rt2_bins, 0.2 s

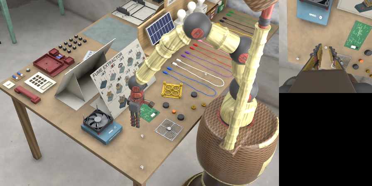R 453 267 921, 1 0 -100, 29 -96 1, 25. Base. Camera -302 1209 2323, 44 -56 -70, -79 -61 0

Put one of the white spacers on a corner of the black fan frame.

0 111 121 115 128 128 128 207 128 128 128
